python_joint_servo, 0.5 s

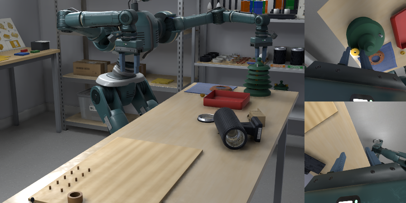R joints 131 67 -124 94 -75 94 103, 444 -408 988, 0 0 -100, -99 -17 0, 61. L joints 112 59 -116 69 103 -86 164, 521 461 930, 2 -1 -100, -41 -91 0, 30. Torso joints 315. Base. Camera 1691 -1503 1311, -69 67 -27, 70 71 -1
right.servo_j([2.293, 1.163, -2.169, 1.640, -1.303, 1.635, 1.806])
right.gripper.move(0.061)
left.servo_j([1.953, 1.023, -2.026, 1.211, 1.801, -1.505, 2.862])
left.gripper.move(0.030)
torso.move(0.315)
base.move(0.000, 0.000, 0.000)

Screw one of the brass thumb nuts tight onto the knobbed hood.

right.servo_j([2.295, 1.163, -2.168, 1.639, -1.302, 1.637, 1.806])
left.servo_j([1.961, 1.020, -2.037, 1.207, 1.811, -1.505, 2.660])
left.gripper.move(0.014)
torso.move(0.314)
